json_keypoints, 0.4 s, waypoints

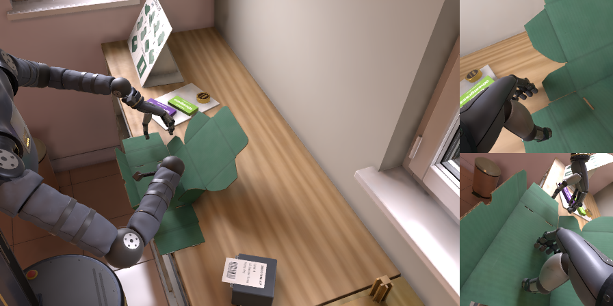R 482 -28 837, 1 1 -100, 9 100 1, 65, tips 15 6 124, 21 86 125, 4 87 125, -13 87 121, -27 89 109. L 529 224 860, -1 -36 -93, -100 3 -1, 74, tips 15 -2 124, 21 -92 125, 4 -92 125, -12 -92 122, -27 -91 109. Base. Camera 282 -1020 1945, 29 67 -69, 93 -37 4
{"right": {"points": [481.2, -28.2, 956.9, 478.4, -70.1, 836.7, 485.7, 14.9, 837.2], "thumb": [15.2, 6.2, 124.2], "index": [20.9, 86.1, 125.3], "middle": [4.0, 86.8, 124.9], "ring": [-12.6, 87.3, 121.3], "little": [-27.2, 89.4, 108.7]}, "left": {"points": [529.7, 267.4, 971.8, 481.7, 225.7, 859.6, 576.2, 222.5, 860.2], "thumb": [15.3, -2.3, 124.3], "index": [20.7, -91.6, 125.2], "middle": [4.3, -92.0, 125.0], "ring": [-12.5, -92.4, 121.7], "little": [-26.9, -90.7, 108.6]}, "base": [0.0, 0.0, 0.000]}

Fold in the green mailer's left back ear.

{"right": {"points": [481.5, -29.6, 941.8, 477.6, -73.0, 821.9, 485.0, 13.1, 821.6], "thumb": [14.2, 10.2, 125.2], "index": [21.1, 90.0, 125.3], "middle": [3.1, 90.8, 126.9], "ring": [-12.6, 87.3, 121.1]}, "left": {"points": [548.7, 228.1, 963.7, 497.1, 183.5, 854.3, 591.8, 182.8, 850.9], "thumb": [15.3, -2.1, 124.3], "index": [20.6, -91.7, 125.2], "middle": [4.4, -90.4, 124.7], "ring": [-12.4, -90.7, 121.6], "little": [-28.0, -92.9, 107.9]}, "base": [0.1, 0.0, 0.000]}
